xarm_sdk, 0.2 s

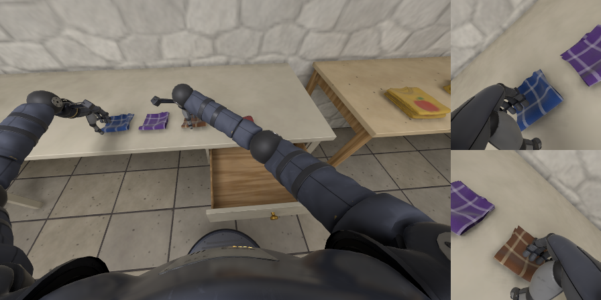R 651 108 855, -6 0 -100, 100 1 -6, 57, tips 15 11 125, 21 83 126, 4 83 125, -12 84 121, -28 86 109. L 651 501 855, -5 0 -100, -100 0 5, 58, tips 15 -10 124, 21 -84 125, 4 -84 125, -13 -84 122, -27 -86 109. Base. Head -5 55. Camera 122 -6 1354, 57 -5 -82, -9 -100 0
right.set_servo_cartesian([650.9, 108.3, 854.6, -176.8, -0.1, 90.4])
right.set_gripper_position(507)
right.move_thumb(14.9, 11.0, 124.9)
right.move_index(20.8, 83.2, 125.5)
right.move_middle(4.2, 83.2, 125.3)
right.move_ring(-12.3, 83.6, 121.3)
right.move_little(-27.8, 86.3, 109.2)
left.set_servo_cartesian([650.8, 501.2, 855.0, 176.9, 0.0, -89.9])
left.set_gripper_position(518)
left.move_thumb(15.4, -10.1, 124.0)
left.move_index(21.1, -83.6, 125.3)
left.move_middle(3.9, -83.6, 125.3)
left.move_ring(-12.5, -83.9, 121.6)
left.move_little(-27.1, -86.3, 109.3)
base.move(0.0, 0.0, 0.0)
head.move(-5.0, 55.0)

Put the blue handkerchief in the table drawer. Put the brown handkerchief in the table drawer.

right.set_servo_cartesian([650.6, 106.8, 845.0, -176.8, -0.1, 90.4])
right.set_gripper_position(510)
right.move_thumb(14.9, 11.3, 124.9)
right.move_ring(-12.5, 83.5, 121.3)
right.move_little(-27.7, 86.3, 109.2)
left.set_servo_cartesian([651.6, 499.4, 845.0, 176.9, 0.0, -89.9])
left.set_gripper_position(515)
left.move_thumb(15.0, -10.1, 124.0)
left.move_index(21.1, -83.7, 125.3)
left.move_middle(3.9, -83.8, 125.3)
left.move_ring(-12.6, -83.8, 121.6)
